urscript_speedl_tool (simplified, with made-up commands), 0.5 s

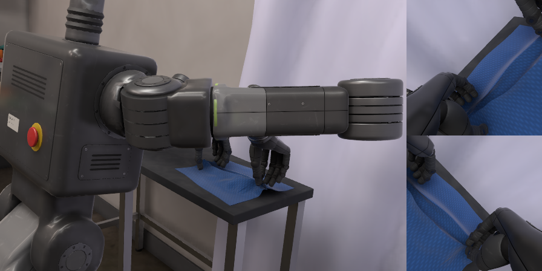R 167 410 1064, 0 100 0, 60 0 80, 0, tips 16 37 123, 21 50 125, 5 49 124, -12 47 122, -28 49 109. L 52 430 1206, 1 100 0, -88 1 -48, 49, tips 15 -15 124, 21 -79 125, 4 -78 125, -13 -79 121, -28 -81 109. Base. Camera 445, 2 28 96, 100 -7 0

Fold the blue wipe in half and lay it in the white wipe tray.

right: speedl(in_tool([0.000, 0.000, 0.000, 0.00, 0.00, 0.00]), a=5)
right: rq_move(255)
right: set_thumb([0.000, 0.000, 0.000])
right: set_index([0.000, 0.000, 0.000])
right: set_middle([0.000, 0.000, 0.000])
right: set_ring([0.000, 0.000, 0.000])
right: set_little([0.000, 0.000, 0.000])
left: speedl(in_tool([0.000, -0.001, -0.001, 0.00, 0.00, 0.00]), a=5)
left: rq_move(0)
left: set_thumb([0.001, 0.062, -0.008])
left: set_index([0.000, -0.056, -0.006])
left: set_middle([0.000, -0.077, -0.010])
left: set_ring([0.000, -0.049, 0.001])
left: set_little([0.000, -0.042, -0.013])
set_base([0.000, 0.000, 0.000])
